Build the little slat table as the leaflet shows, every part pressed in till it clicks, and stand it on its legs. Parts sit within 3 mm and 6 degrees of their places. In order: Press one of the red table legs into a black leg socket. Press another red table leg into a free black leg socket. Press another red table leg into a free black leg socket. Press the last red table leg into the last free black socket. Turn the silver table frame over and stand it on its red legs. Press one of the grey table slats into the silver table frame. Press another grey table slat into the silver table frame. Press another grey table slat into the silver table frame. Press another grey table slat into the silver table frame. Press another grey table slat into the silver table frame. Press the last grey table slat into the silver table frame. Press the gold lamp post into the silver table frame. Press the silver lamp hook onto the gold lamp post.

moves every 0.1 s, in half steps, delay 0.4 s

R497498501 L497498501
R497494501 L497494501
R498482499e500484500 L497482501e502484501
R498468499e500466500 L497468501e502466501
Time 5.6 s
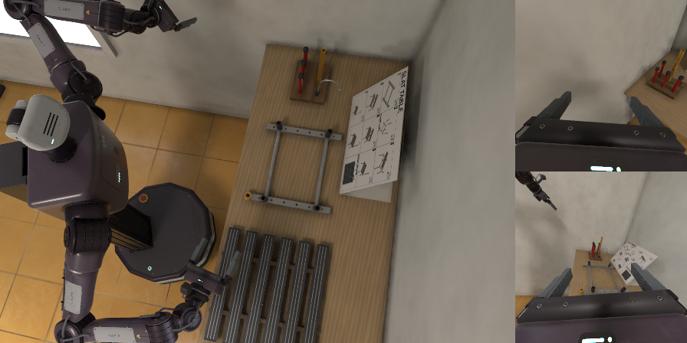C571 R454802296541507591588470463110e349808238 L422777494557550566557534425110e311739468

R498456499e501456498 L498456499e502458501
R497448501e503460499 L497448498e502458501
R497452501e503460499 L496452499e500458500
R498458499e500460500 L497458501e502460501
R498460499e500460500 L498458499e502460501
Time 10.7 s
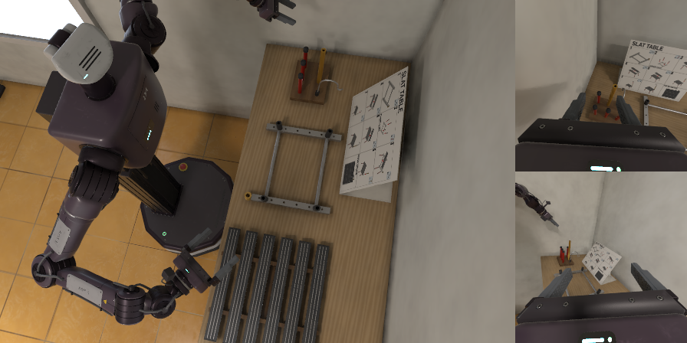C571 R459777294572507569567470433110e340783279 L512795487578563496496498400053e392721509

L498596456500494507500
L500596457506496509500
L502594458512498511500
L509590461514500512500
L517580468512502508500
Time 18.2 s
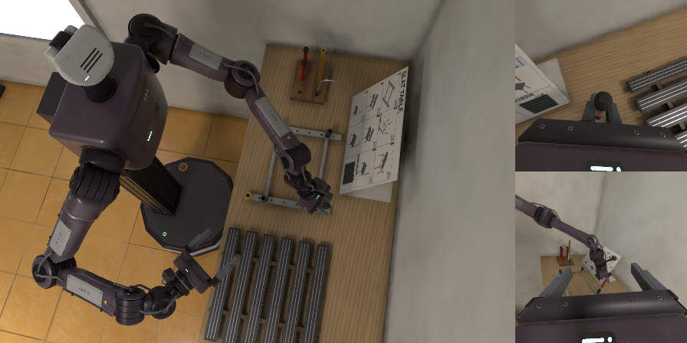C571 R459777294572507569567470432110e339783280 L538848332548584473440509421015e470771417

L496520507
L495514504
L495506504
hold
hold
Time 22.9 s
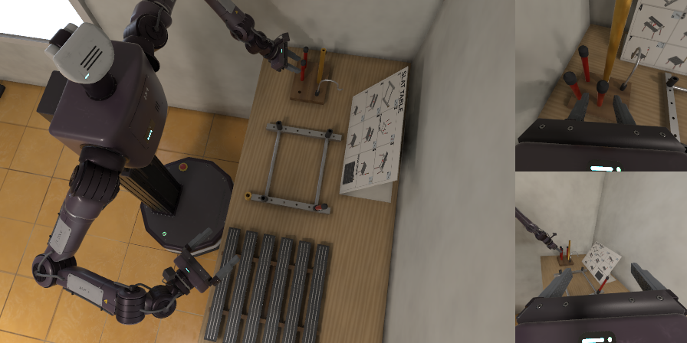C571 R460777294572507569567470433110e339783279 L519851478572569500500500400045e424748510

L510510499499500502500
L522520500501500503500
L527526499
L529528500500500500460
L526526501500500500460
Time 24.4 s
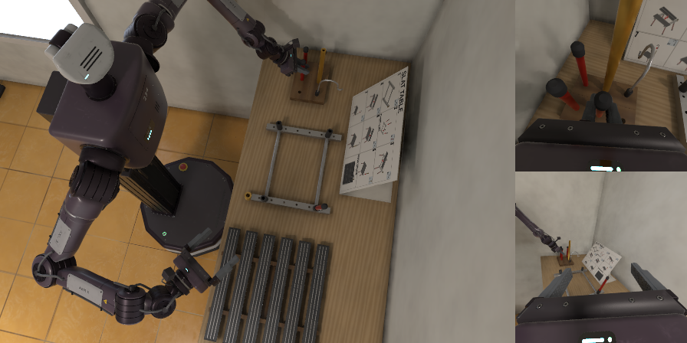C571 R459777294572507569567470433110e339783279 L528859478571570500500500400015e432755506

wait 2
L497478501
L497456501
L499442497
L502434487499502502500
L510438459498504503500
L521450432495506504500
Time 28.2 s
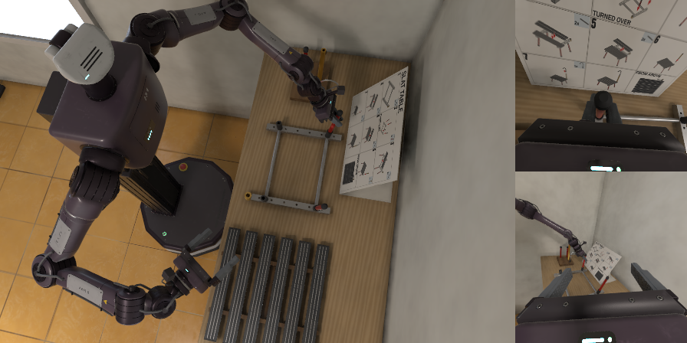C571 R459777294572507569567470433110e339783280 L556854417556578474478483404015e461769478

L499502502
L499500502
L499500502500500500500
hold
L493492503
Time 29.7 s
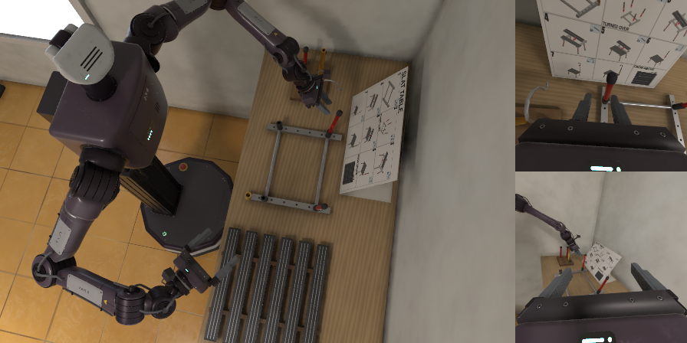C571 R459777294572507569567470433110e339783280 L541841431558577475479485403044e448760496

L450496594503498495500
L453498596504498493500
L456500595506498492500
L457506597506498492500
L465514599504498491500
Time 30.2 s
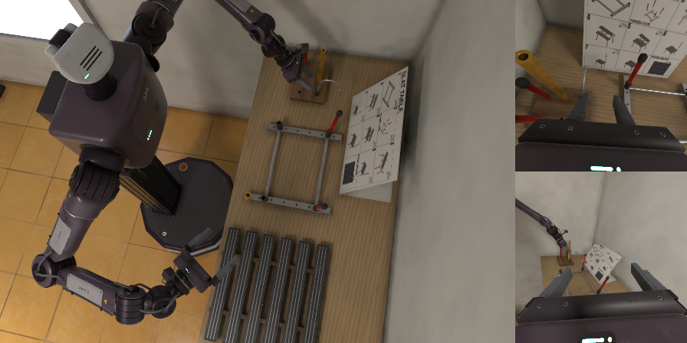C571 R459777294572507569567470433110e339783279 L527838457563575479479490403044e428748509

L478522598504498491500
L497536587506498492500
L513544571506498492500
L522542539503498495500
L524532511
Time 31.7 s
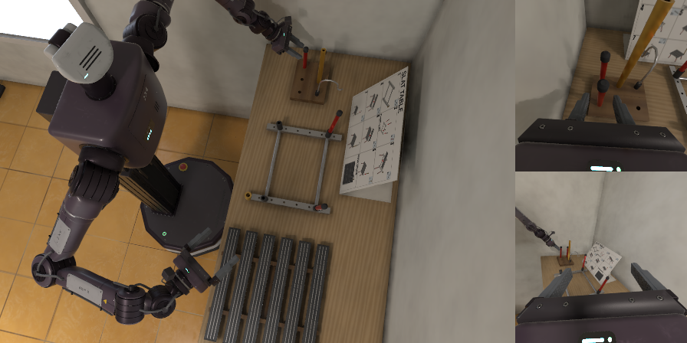C571 R460777294572507569567470433110e339783279 L522851494572568486482500402044e423746511

L527524496500500500460
L519518496500500500460
L509508497
L499502497500500500471
L497498501
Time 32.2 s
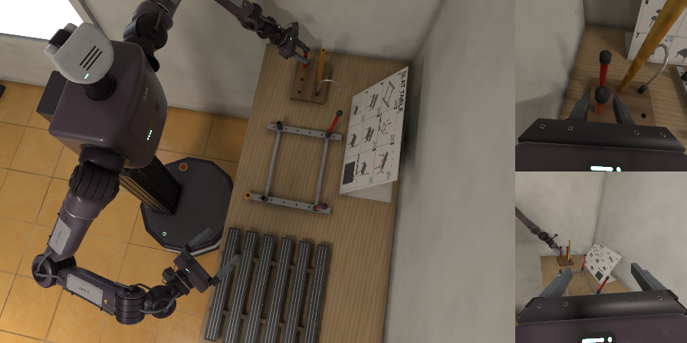C571 R460777294572507569567470433110e339783279 L530858492572569487482500402043e429754508

hold
hold
hold
hold
L497476501
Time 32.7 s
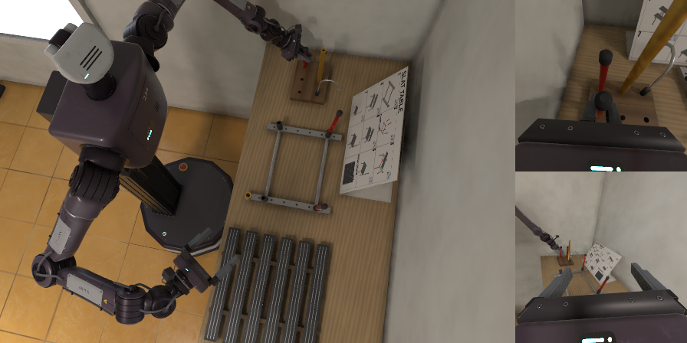C571 R459777294572507569567470433110e339783279 L531859492572569487482500402015e431755507

L497452498
L494434491
L488428478500502500500
L478438450501506498500
L469452420501510498500
L465462405501510498500
L464470402503510499500
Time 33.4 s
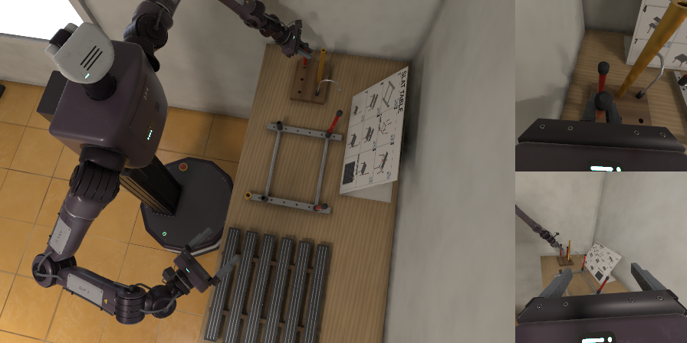C571 R460777294572507569567470433110e339783279 L531849491572569487482500402015e425748510

L465476400503510499500
L464484399501512498500
L464490399501514498500
L465494397503514499500
L465496397503514499500
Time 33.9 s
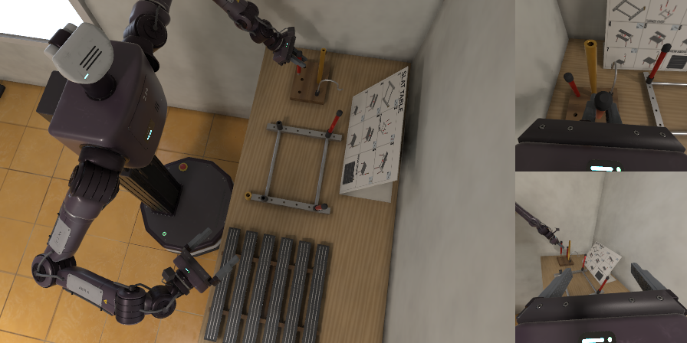C571 R460777294572507569567470432110e339783279 L522837467571568482473503404015e421743511

L465498397501514498500
L464502399502514497500e539530485
L464504399504514498500
L468500397504514498500
L462508398503514499500
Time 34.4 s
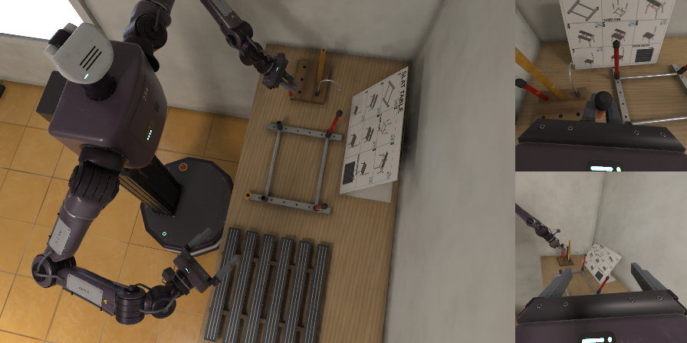C571 R460777294572507569567470433110e339783279 L513835439569568475461505408015e426749509

L464506399501516498500
L465506400501516498500
L464506399504516498500
L464506399504518498500
L464504399504520498500
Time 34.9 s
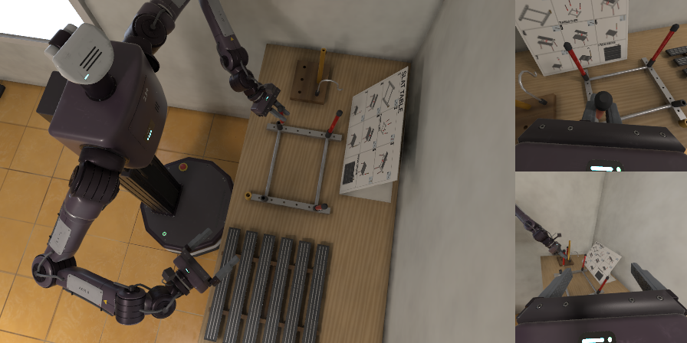C571 R460777294572507569567470432110e339783279 L503837410566568468449509414015e439760502

L464504399504520498500
L464504399504522498500e545536432
L461504400504524498500
L461502400505528496500
L460500401507532497500
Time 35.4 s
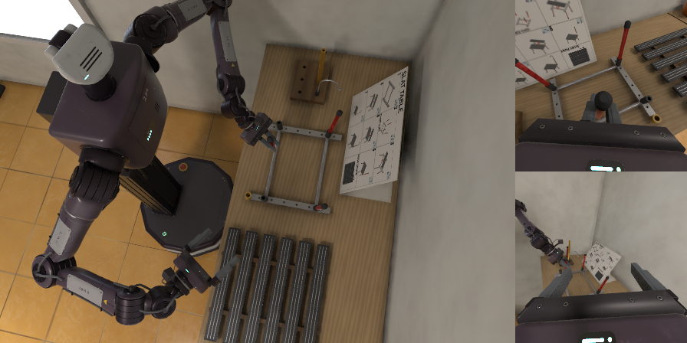C571 R460777294572507569567470432110e339783279 L494839381561568459435513425015e452773487

L462500405507532497500
L465502415507530497500
L475512443504522498500
L487518470501514498500
L494512491
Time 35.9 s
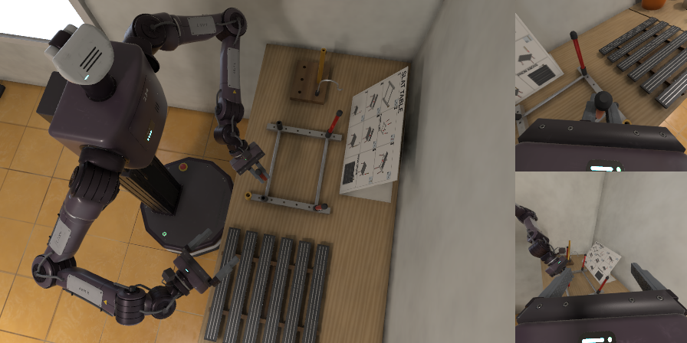C571 R459777294572507569567470432110e339783279 L484840353551569448419519445015e461781467

L497502501
hold
hold
L502512504
L504526508
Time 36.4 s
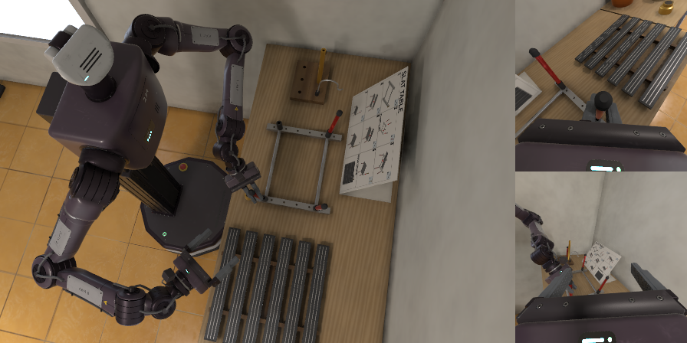C571 R459777294572507569567470432110e339783280 L479843341544570443412522458015e463783459

L503530509
L504526508500500500500
L503524507
L501520506
L501520506
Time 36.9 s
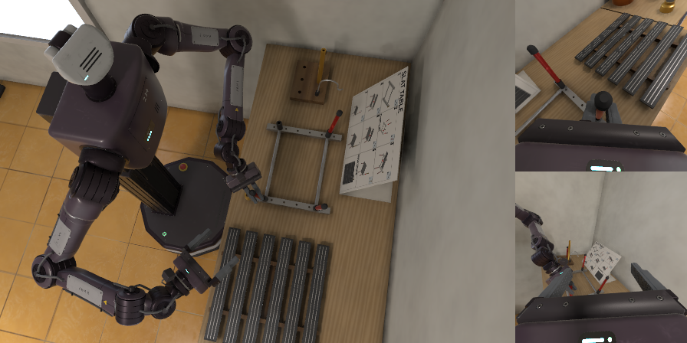C571 R459777294572507569567470432110e339783280 L480847342544570443412522458015e463783459

L502520504
L501512503
hold
hold
L498502503502500501520
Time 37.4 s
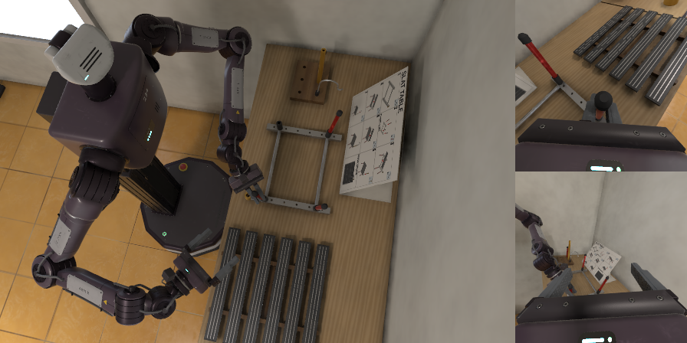C571 R459777294572507569567470432110e339783280 L481853343544570443412522458015e463784459

L499500502
hold
hold
hold
L495494504
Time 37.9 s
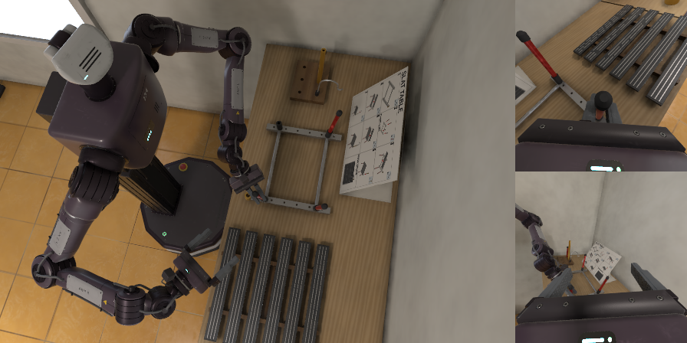C571 R459777294572507569567470432110e339783279 L482854343544570443412522458015e463784459

L487482513
L480468527498500499500
L478458548498498499500
L481454564498496499503
L501464582497492501500
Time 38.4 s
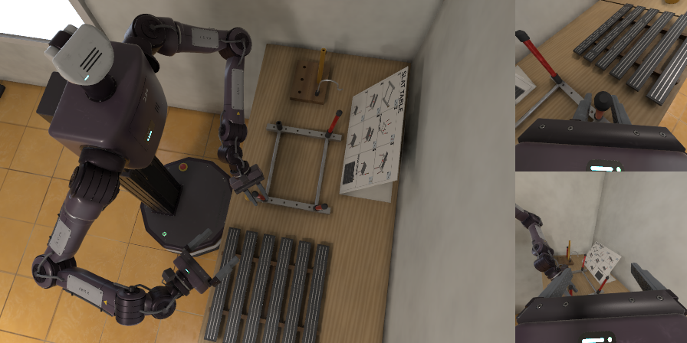C571 R460777294572507569567470432110e339783280 L481853343544570444412521458035e463784460

L518478596497490501506
L525486600497488501500
L526488601497488501500
L526488601497486501500
L529490601494484501503
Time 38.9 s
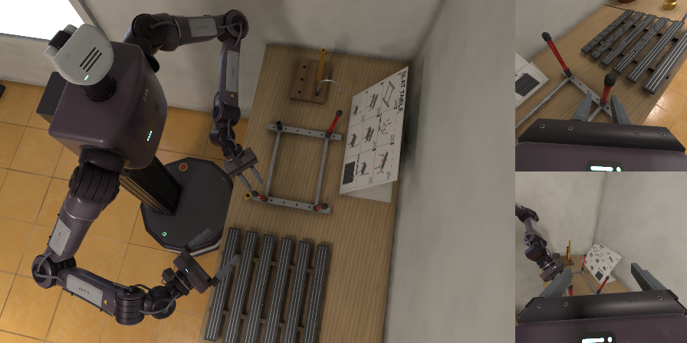C571 R459777294572507569567470432110e339783280 L479843360546569445414521454035e458775478

L531492602494484501500
L532492600496482502500
L535494600496480502500
L535496600494480501500
L536498601494478501500
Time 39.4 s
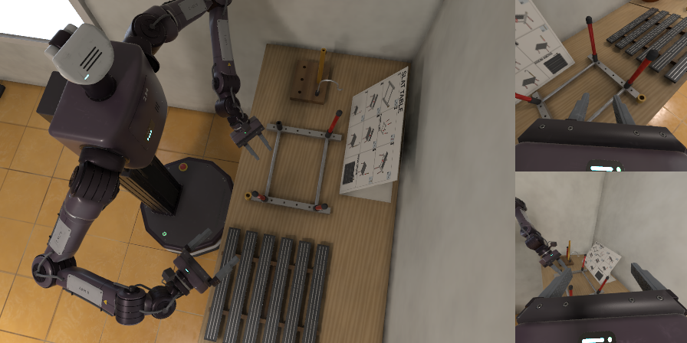C571 R459777294572507569567470432110e339783279 L487840388553568449421518442044e443763498

L536500601496478502500
L536500601496476502500
L537500599494476501500
L539500600494476501500
L539502600494476501500
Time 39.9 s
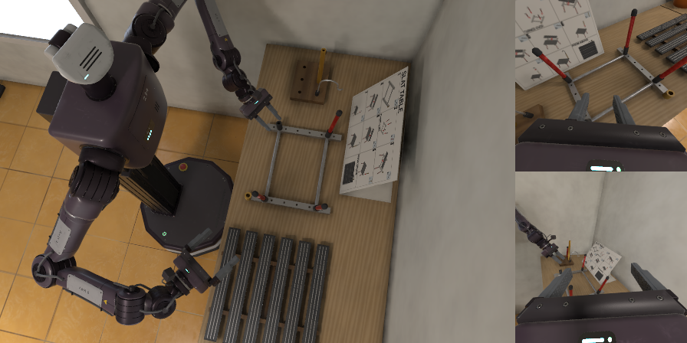C571 R459777294572507569567470433110e339783279 L497839416561567457433513427044e429751508

L538504598494476501500
L540504596494478501500
L541506597496478502500
L544508596496480502500
L546508593496480502500
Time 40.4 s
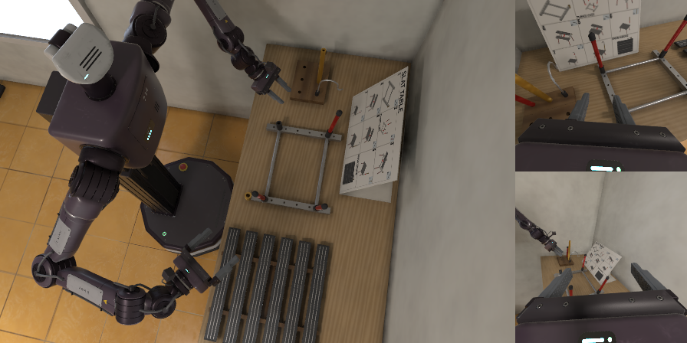C571 R459777294572507569567470433110e339783279 L508839443568566468451508413044e421745511

L547510591496482502500
L551514589497484501500
L553518586497484501500
L554522574497486501500
L553526557497490501500
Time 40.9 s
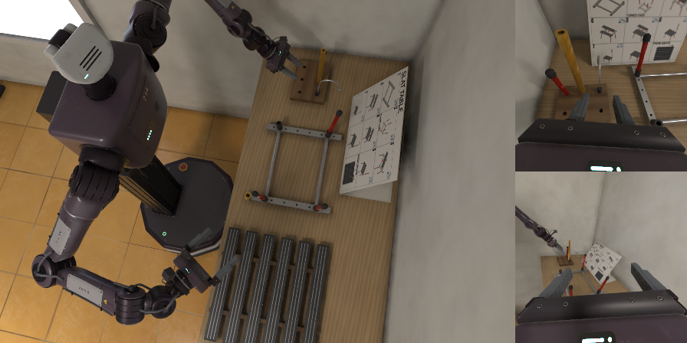C571 R460777294572507569567470433110e339783279 L521842470572566479470503405044e421744511

L544526532e543526483
L531522508
L517510499501498498500
L501504498
hold
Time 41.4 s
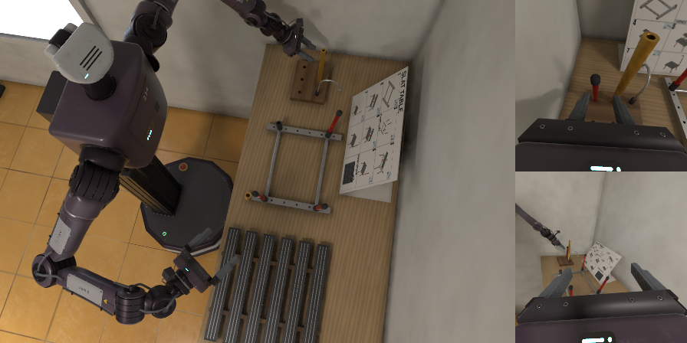C571 R460777294572507569567470433110e339783279 L536848490573566485481499402044e430751508

hold
hold
hold
L509510497
L522520493502500501500
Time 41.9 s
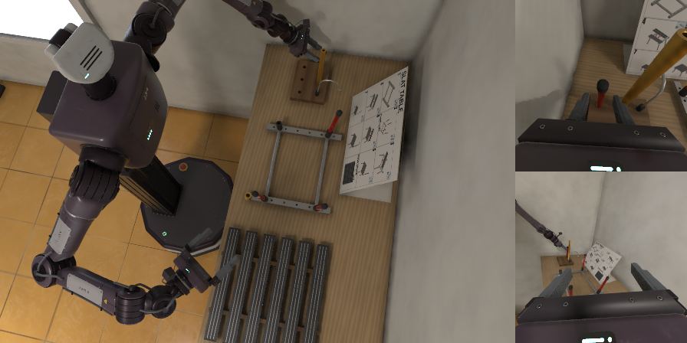C571 R459777294572507569567470433110e339782280 L539851490574566486482500402044e433753507

L530526491
L532526492500500500460
L526524493500500500460
L519518496500500500460
L508508498
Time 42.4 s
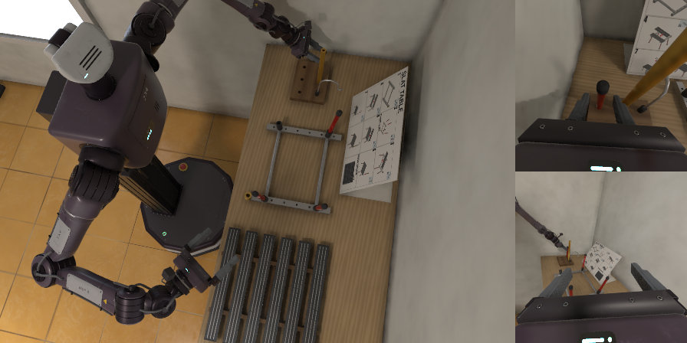C571 R459777294572507569567470432110e339782279 L543854489573567487482500402044e437757504

hold
L497496501500500500472
hold
L498498499
hold
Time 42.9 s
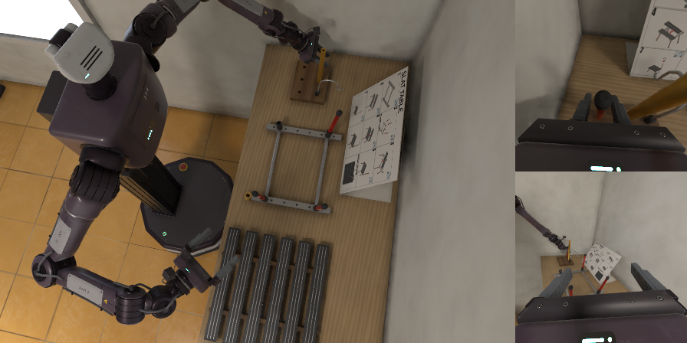C571 R460777294572507569567470433110e339782280 L549859488573567486482500402021e442761500

hold
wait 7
R502498501503500502500 L496476499
R505500503507500504500 L496452499
R509500504511502509500 L491436499
R514500504516504516497 L481430497498504499500
